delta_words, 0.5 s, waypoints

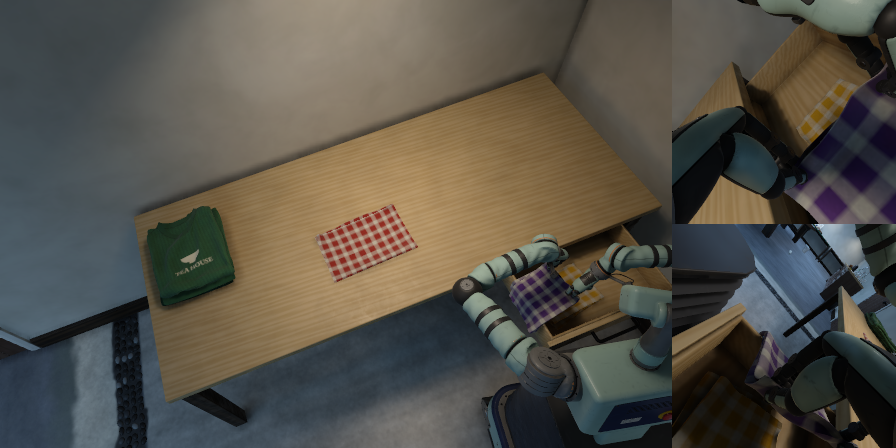R 654 1565 603, -6 100 -2, -93 -6 -36, 0, tips 13 29 104, 18 41 105, 5 42 105. L 612 1565 712, -6 100 -3, -91 -7 -41, 0, tips 14 -24 104, 17 -36 103, 4 -36 104. Base. Camera 2394, -8 86 50, 100 9 0

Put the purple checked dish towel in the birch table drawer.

R right 96 down 88 away 36 tipnear 1 tipleft 2t504531484i498481489m499490495 L right 96 down 88 away 36 tipnear 2 tipleft 5 close 1t502470487i497517490m501508495 B500500500
